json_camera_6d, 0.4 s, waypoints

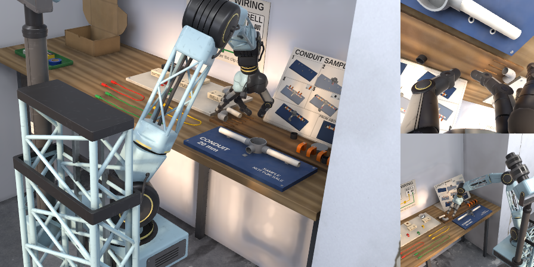R 188 -79 2061, 13 76 63, -92 -14 37, 21, tips 0 -26 175, 30 122 159, 0 17 176, -30 123 158. Base. Camera 896, 5 -90 -43
{"arm": {"position": [0.188, -0.079, 2.061], "rotation": [-0.371, 0.632, -0.680, -0.919, -0.145, 0.367], "gripper": 0.021, "thumb": [0.000, -0.026, 0.175], "index": [0.030, 0.122, 0.159], "middle": [0.000, 0.017, 0.176], "ring": [-0.030, 0.123, 0.158]}, "base": [0.000, 0.000, 0.000]}

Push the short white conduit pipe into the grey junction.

{"arm": {"position": [0.176, -0.091, 2.093], "rotation": [-0.088, 0.587, -0.805, -0.993, 0.013, 0.118], "gripper": 0.025, "thumb": [0.000, -0.025, 0.176], "index": [0.030, 0.124, 0.157], "middle": [0.000, 0.023, 0.178], "ring": [-0.030, 0.124, 0.156]}, "base": [0.000, 0.000, 0.000]}
